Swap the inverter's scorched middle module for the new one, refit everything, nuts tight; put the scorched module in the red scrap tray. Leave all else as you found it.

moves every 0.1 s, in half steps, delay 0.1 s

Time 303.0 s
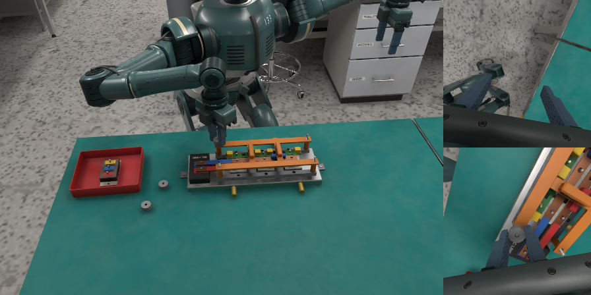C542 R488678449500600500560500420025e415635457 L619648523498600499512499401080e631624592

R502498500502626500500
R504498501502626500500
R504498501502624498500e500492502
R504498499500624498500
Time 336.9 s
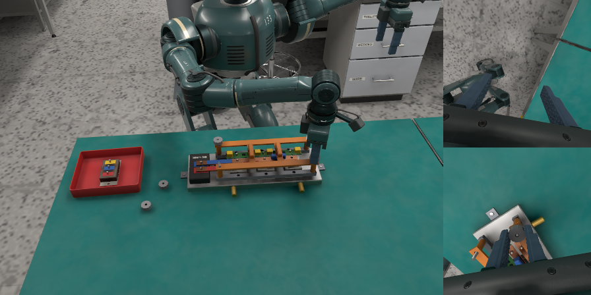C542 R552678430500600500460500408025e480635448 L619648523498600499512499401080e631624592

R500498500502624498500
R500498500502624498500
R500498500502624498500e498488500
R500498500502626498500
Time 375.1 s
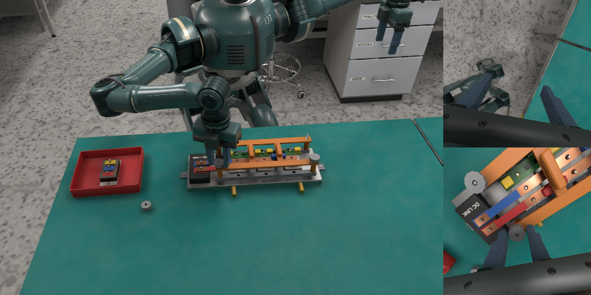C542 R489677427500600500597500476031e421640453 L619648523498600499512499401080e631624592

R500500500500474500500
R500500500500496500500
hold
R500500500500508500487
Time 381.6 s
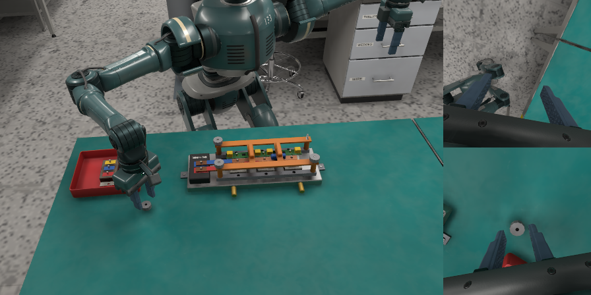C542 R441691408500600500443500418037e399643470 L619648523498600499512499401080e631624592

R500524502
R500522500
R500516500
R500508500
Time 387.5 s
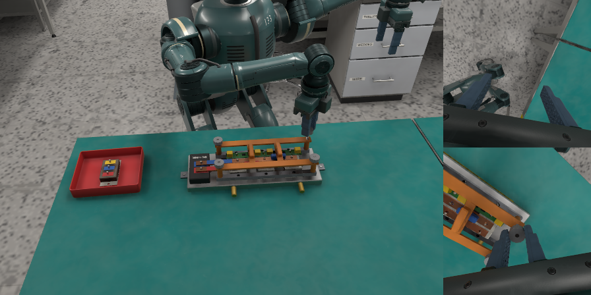C542 R551673452500600500562500578024e477627448 L619648523498600499512499401080e631624592

R500508500500462498500
R500510500500462500500
R500512500500466500500
R500510500500480500500
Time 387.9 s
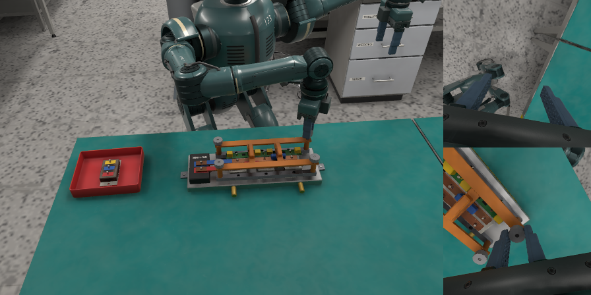C542 R551675452500600500538500592024e476629448 L619648523498600499512499401080e631624592

R500508500500492500500
R500506500
hold
hold
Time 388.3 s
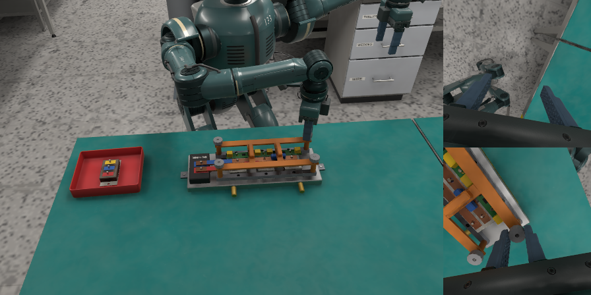C542 R551677452500600500532500595024e476630447 L619648523498600499512499401080e631624592

R500500498500550500504
R500500498500600500500
R500500498500624500500e498486502
R500500498500626500500
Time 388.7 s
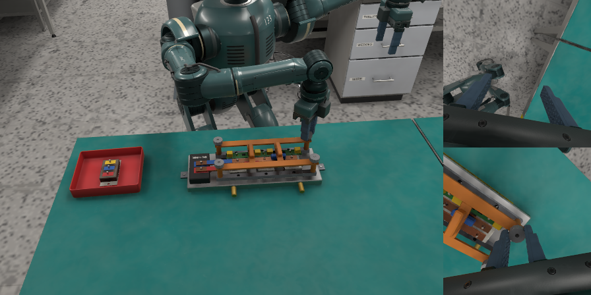C542 R551677452500600500570500571024e476630448 L619648523498600499512499401080e631624592

R500500498500624500500
R500500498500626500500
R500500498500624500500
R500500498500624500500e499482504
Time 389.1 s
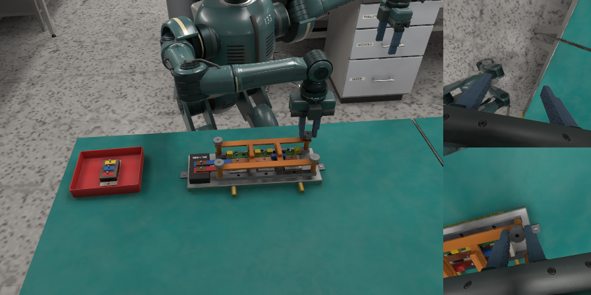C542 R551677452500600500599500489024e476627448 L619648523498600499512499401080e631624592

R500500498500626500500
R500500498502626500500
R500500498502626500500
R500500498500626500500
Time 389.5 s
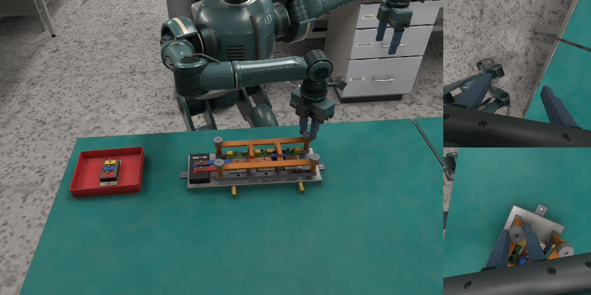C542 R551677452500600500554500416024e476624449 L619648524498600499512499401080e631624592

R500500498500624500500
R500500500502624500500e499480506
R500498500502624500500
R500498500502626500500
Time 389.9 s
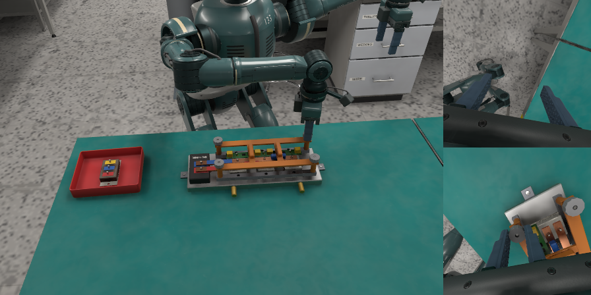C542 R551677452500600500468500405024e476621449 L619648523498600499512499401080e631624592

R500498500502626500500
R500498500502624500500
R500498500502624500500
R500498500502626500500
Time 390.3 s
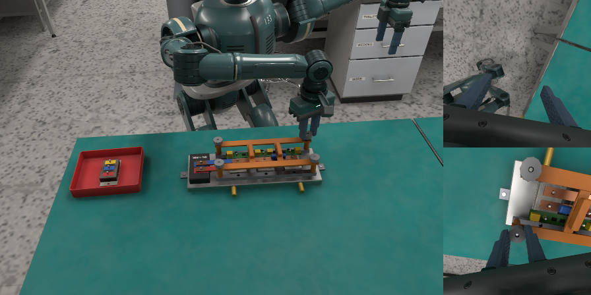C542 R551677452500600500406500466024e476618451 L619648523498600499512499401080e631624592

R500498500500624498500e500474510
R500498500500624498500
R500498500500626500500
R500498500500616500500
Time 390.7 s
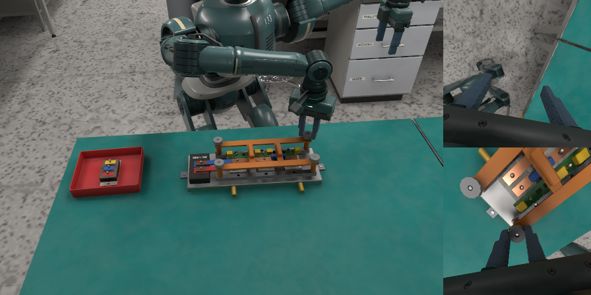C542 R551677452500600500410500543024e476613453 L619648523498600499512499401080e631624592

R500498500500574498500
R500498500500522500510
R500498500500456500507
R500500500500404500500
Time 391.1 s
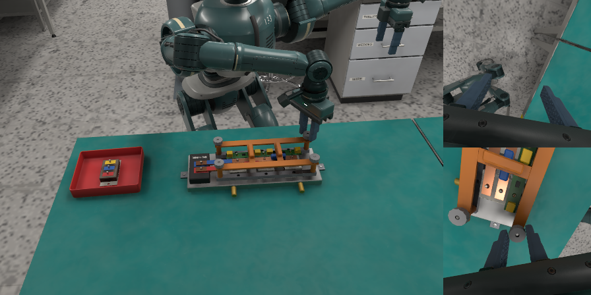C542 R551677452500600500442500581032e477610454 L619648523498600499512499401080e631624592

R500502500500380498500
R500502500500376498500
R500500500500376500500e499516494
R500500500498376500500
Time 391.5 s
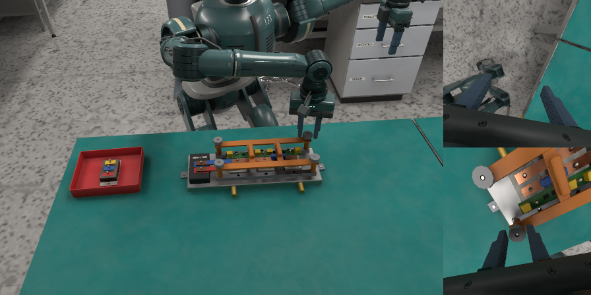C542 R551677452500600500401500510031e476615452 L619648523498600499512499401080e631624592

R500500500498376500500
R498500500500374500500
R500500498500374500500
R500500500500374500500
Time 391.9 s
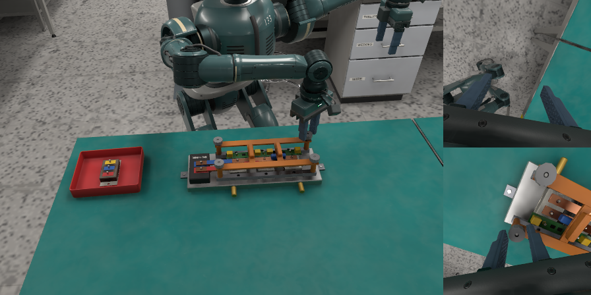C542 R551677452500600500422500437031e476619450 L619648523498600499512499401080e631624592

R502500500500376500500e501512496
R500500500500376500500
R500500500498376498500
R500502500500376500500
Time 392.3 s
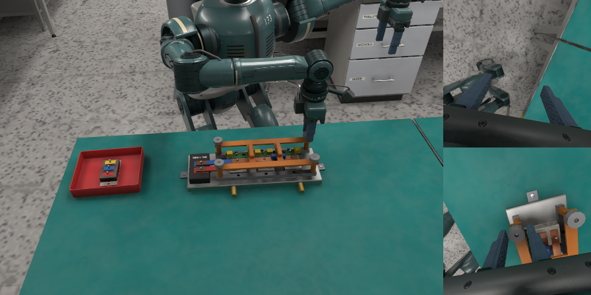C542 R551677452500600500512500401031e476622449 L619648523498600499512499401080e631624592

R500500500500376500500
R502500500500374500500
R500500500500374500500e500510498
R500500500500376500500
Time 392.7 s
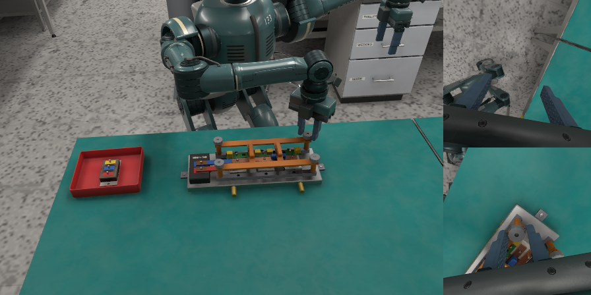C542 R551677452500600500585500448031e476626448 L619648523498600499512499401080e631624592

R500500500500376500500
R500500500500376500500
R500500500500376498500
R500500502500376498500e496502499
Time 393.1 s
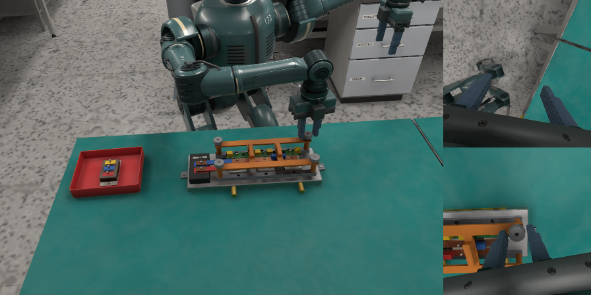C542 R551677452500600500594500534031e476628448 L619648523498600499512499401080e631624592

R498500500498376500500
R500500500498382500500
R500500500500424500500
hold
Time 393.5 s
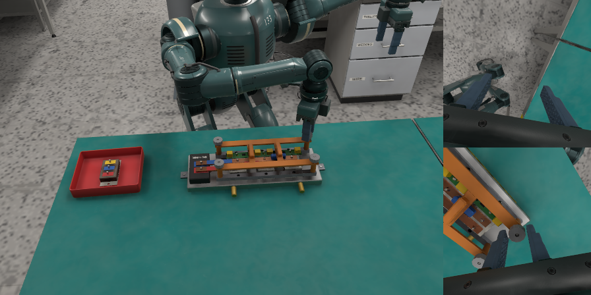C542 R551677452500600500537500593031e476630448 L619648523498600499512499401080e631624592

R500500500500496500500
hold
R500500500500508500489
R500500500500550500500
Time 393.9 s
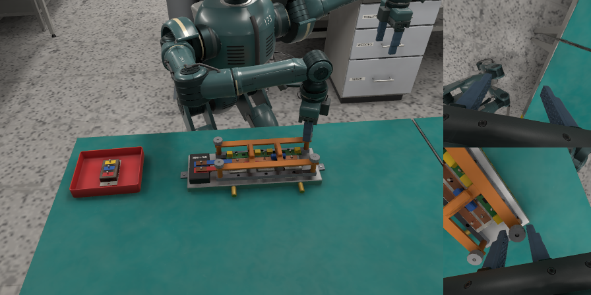C542 R551677452500600500532500595030e476630448 L619648523498600499512499401080e631624592

R500500500500596500500
R500500500500620500500
R500500500500624500500
R500500500502626500495
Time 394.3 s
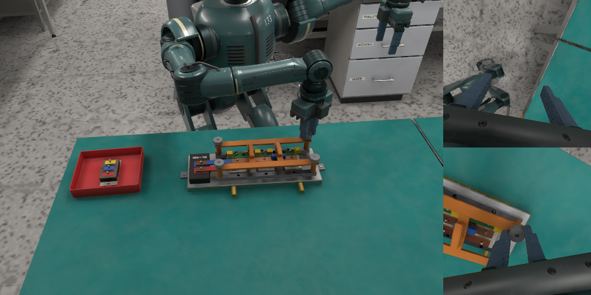C542 R551677452500600500584500554024e476629448 L619648523498600499512499401080e631624592

R500500500502626500500e502486502
R500500500502626500500
R500500500500624500500
R500498500500624500500
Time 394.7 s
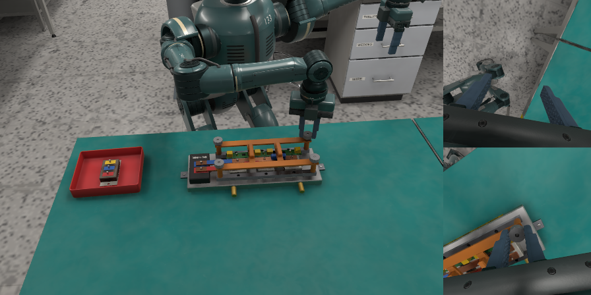C542 R551677452500600500594500467023e476627448 L619648523498600499512499401080e631624592

R500498500502624500500
R500498500502624500500e499482504
R500498500500624500500
R500498500500624502500
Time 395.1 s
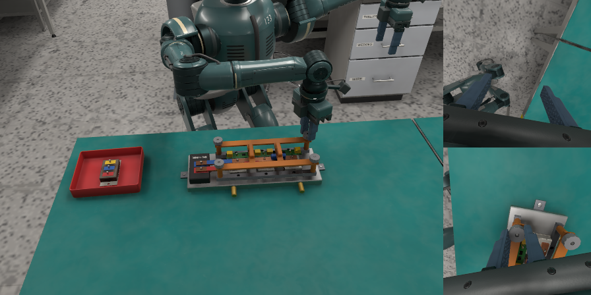C542 R551677452501600500534500406023e475624449 L619648523498600499512499401080e631624592

R500498500502626502500
R500498500502626500500
R500498500502624500500e501482506
R500498500502624500500
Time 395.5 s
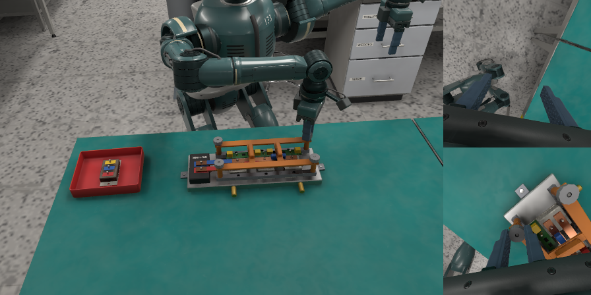C542 R551677452500600500447500415023e476621449 L619648523498600499512499401080e631624592

R500498500502626500500
R500498500502626500500
R500498500502624500500e500474510
R500498500500624500500
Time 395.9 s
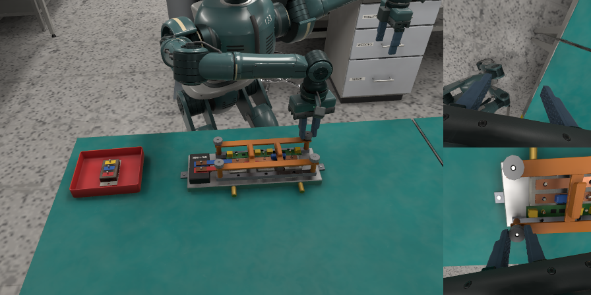C542 R551677452500600500401500489023e476617451 L619648523498600499512499401080e631624592

R500498498500624500500
R500498498500624500500
R500498498500616500500
R500498498500574500500
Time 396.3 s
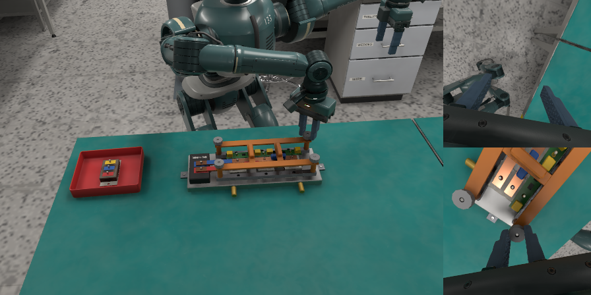C542 R551677452500600500429500570023e476612453 L619648523498600499512499401080e631624592

R500498498500522500510
R500498500500456500508
R500498500500404500500
R500502500500380500500
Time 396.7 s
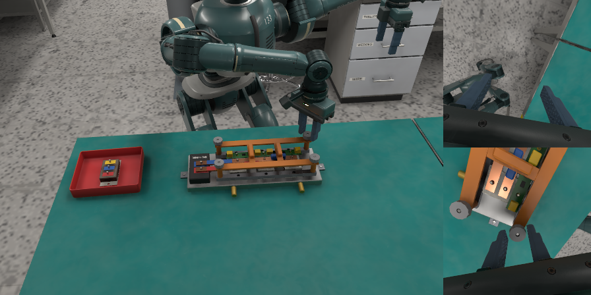C542 R551677452500600500428500570031e476611453 L619648523498600499512499401080e631624592

R500502500500376500500
R500500500498376500500
R500500500500376498500
R500500500500376500500e497512495
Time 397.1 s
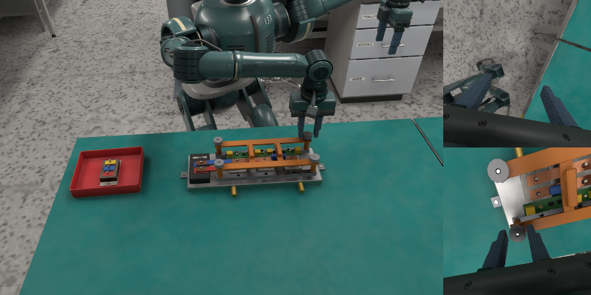C542 R551677452500600500401500488031e476616451 L619648523498600499512499401080e631624592

R500500500500374500500
R500500502498374500500
R500500500500376500500
R500500498500376500500
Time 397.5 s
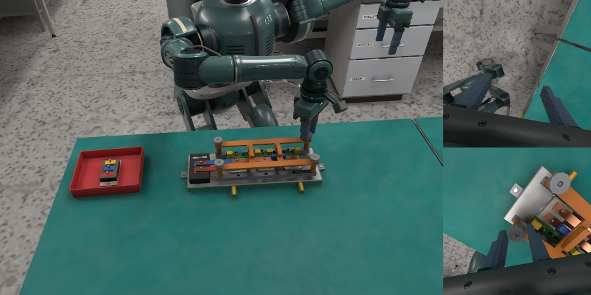C542 R551677452500600500448500415031e476620450 L619648523498600499512499401080e631624592

R500500500500376500500
R500500500500376498500
R500500500500376498500e501512496
R500500500500374500500
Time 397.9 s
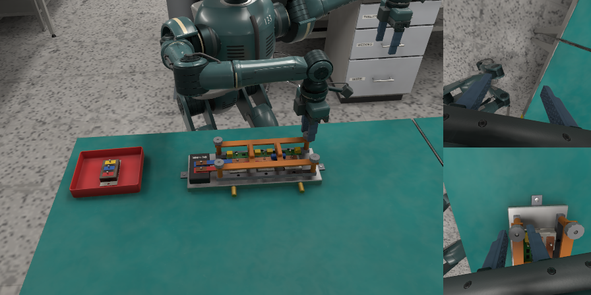C542 R551677452500600500534500406031e476624449 L619648523498600499512499401080e631624592

R500500500498374500500
R500502500498376500500
R500500500500376500500
R500500500500376500500e502510498
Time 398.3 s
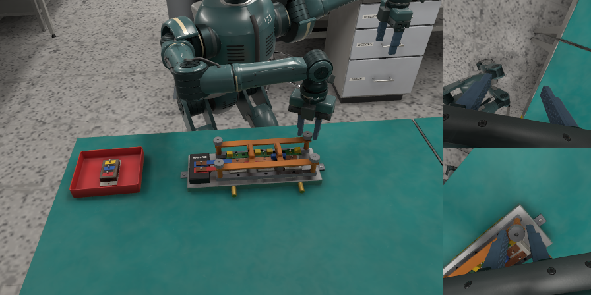C542 R551677452500600500595500468031e476626448 L619648523498600499512499401080e631624592

R500500500500376500500
R500500500500374500500
R500500500500376500500
R500500500500376500500e498502500
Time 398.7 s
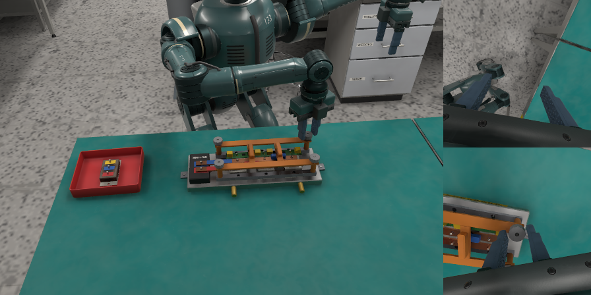C542 R551677452500600500584500554031e476629448 L619648523498600499512499401080e631624592

R500500500498384500500
R500500500498424500500
R500500500500470500500
hold
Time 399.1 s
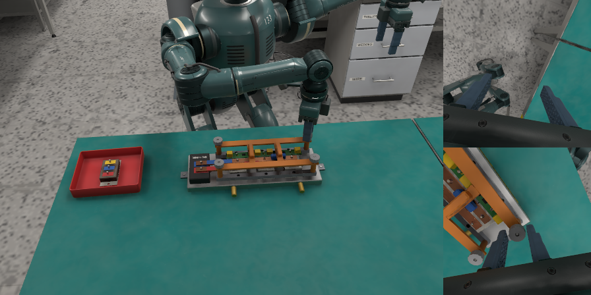C542 R551677452500600500532500595031e476630448 L619648523498600499512499401080e631624592

R500500500
R500500500500510500489
R500500500500550500500
R500500500500596500500
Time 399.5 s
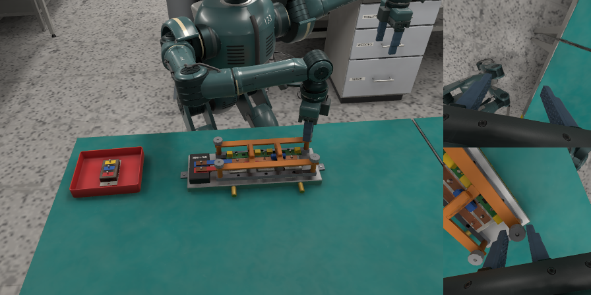C542 R551677452500600500537500593026e476630448 L619648523498600499512499401080e631624592

R500500500500620500500
R500500500502624500500
R500500500502624500494
R500500500500626500500
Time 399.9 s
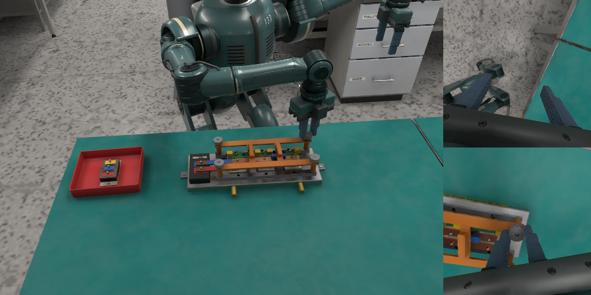C542 R551677452500600500590500544024e476629448 L619648523498600499512499401080e631624592

R500500500500626500500e497482504
R500500500500626500500
R500500500502624500500
R500500500502624500500
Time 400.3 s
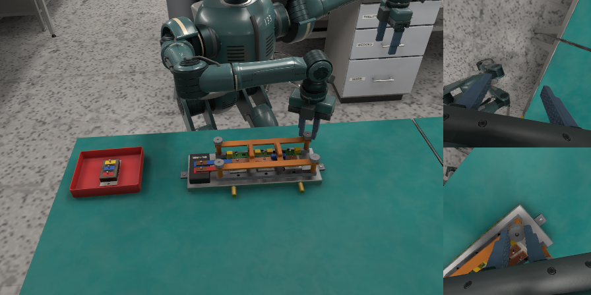C542 R551677452500600500585500447024e476626448 L619648523498600499512499401080e631624592

R500500500502624500500
R500500500502624500500
R502500500502626500500
R502500500502626500500e503478507
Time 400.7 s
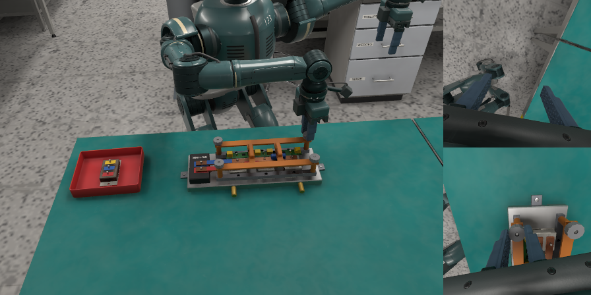C542 R550677452500600500512499401024e475624449 L619648523498600499512499401080e631624592

R502500500502626500500
R502500498502624500500
R502500498502626500500
R500500498500626498500
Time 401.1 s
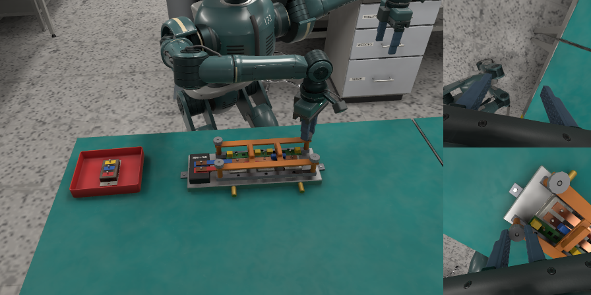C542 R551677452499600500430500429024e476620450 L619648523498600499512499401080e631624592

R500500498500624498500
R500498498500624500500
R500498498500626500500
R500498498500626500500e502474510
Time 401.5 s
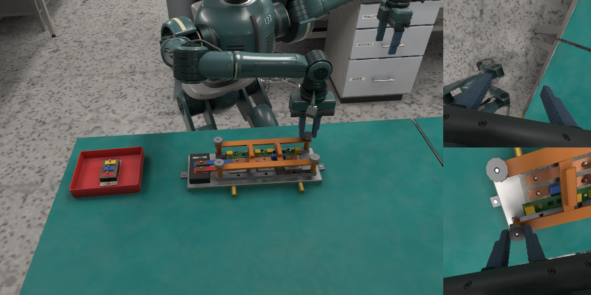C542 R551677452500600500401500511024e476616451 L619648523498600499512499401080e631624592

R500498498500624500500
R500498498500616500500
R500498498500574500500
R500498498500522500510
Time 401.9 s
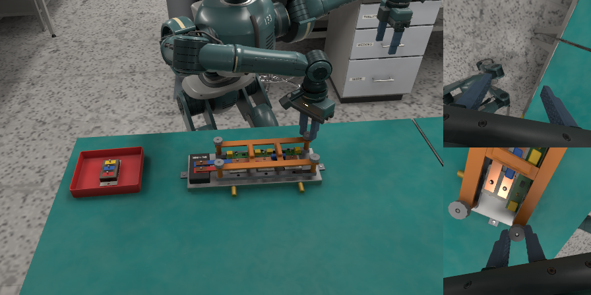C542 R551677452500600500442500581024e476612453 L619648523498600499512499401080e631624592

R500498498500456500508
R500500500500404500500
R500502500500380500500
R500500500500376500500
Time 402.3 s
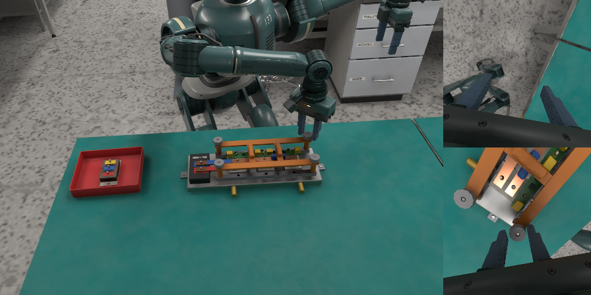C542 R551677452500600500415500552032e476613453 L619648523498600499512499401080e631624592

R498500500500376500500
R500500500498374500500e499512496
R500500502498374500500
R500500500500374500500
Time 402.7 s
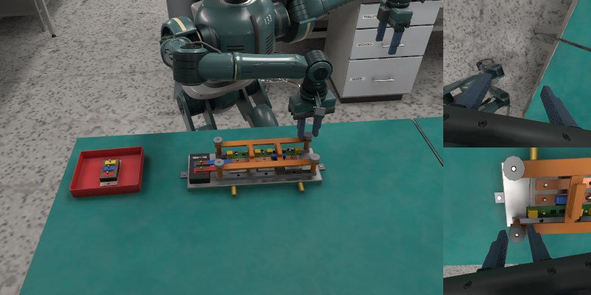C542 R551677452500600500406500466032e476617451 L619648523498600499512499401080e631624592

R500500500500376500500
R500502500500376500500
R500500502500374500500
R500500500500376500500
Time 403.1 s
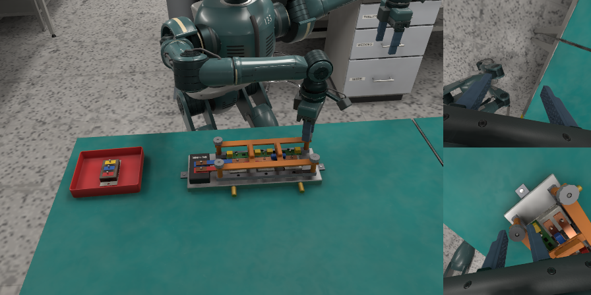C542 R551677452500600500468500405032e476621450 L619648523498600499512499401080e631624592

R500500500500376498500
R500500500500376498500e498508498
R500500500500376500500
R500500500498376500500
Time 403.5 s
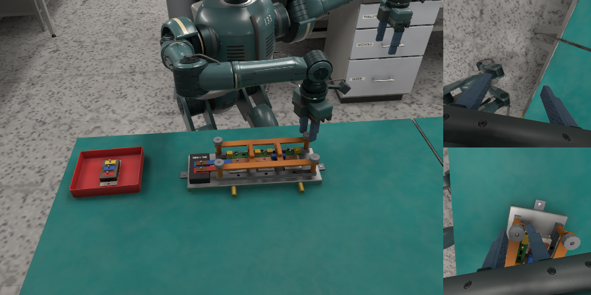C542 R551677452500600500554500416032e476624449 L619648523498600499512499401080e631624592

R500500500500374500500
R500500500500374500500
R500500500500376500500
R500500500500376500500
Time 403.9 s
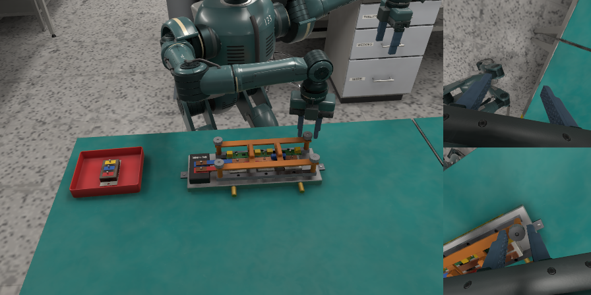C542 R551677452500600500600500490032e476627448 L619648523498600499512499401080e631624592

R500500500500376500500e500502500
R500500500500376498500
R500500500498376498500
R500500500498384500500
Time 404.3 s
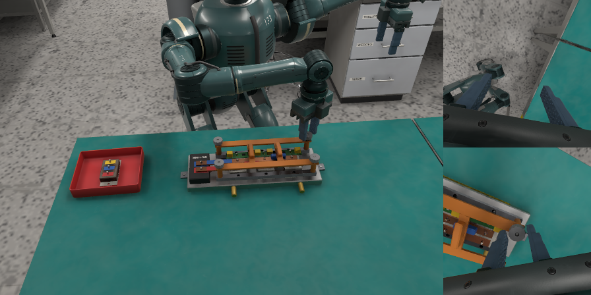C542 R551677452500600500570500572032e476629448 L619648523498600499512499401080e631624592

R500500500500426500500
R500500500500470500500
hold
hold
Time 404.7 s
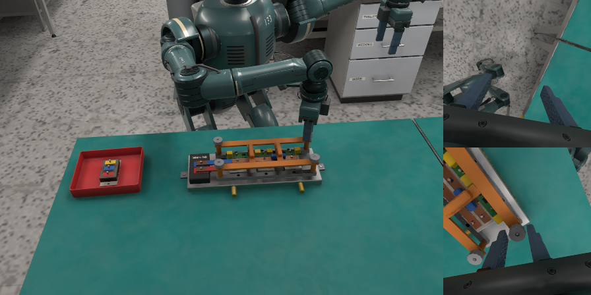C542 R551677452500600500532500595032e476631447 L619648523498600499512499401080e631624592

R500500500500550500488
R500500500502600500500
R500500500502624500500
R500500498500624500500
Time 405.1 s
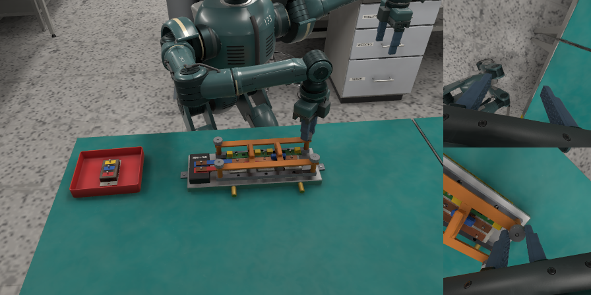C542 R551677452500600500570500571025e476630447 L619648523498600499512499401080e631624592

R500500498500624500500e500484502
R500500498502624500493
R500500498502626500504
R500498498500626500500
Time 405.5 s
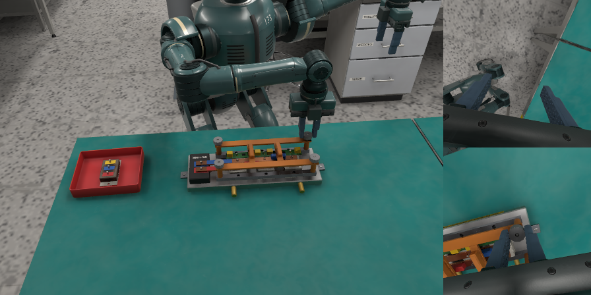C542 R551677452500600500599500490025e476628448 L619648523498600499512499401080e631624592

R500498498500626502500
R500498498500624502500
R500498498502624500500e497478506
R500498498502626500500
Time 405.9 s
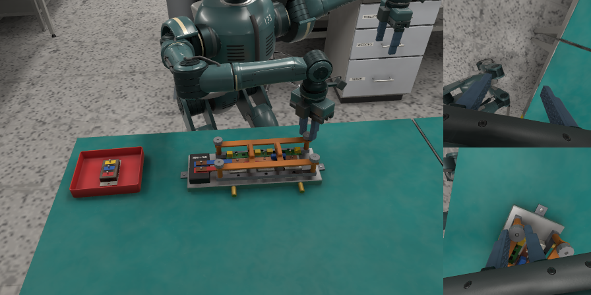C542 R551677452500600500554500416025e476626448 L619648523498600499512499401080e631624592

R500498500502626502500
R500498500502624502500
R500498500502624500500
R500498500502626500500
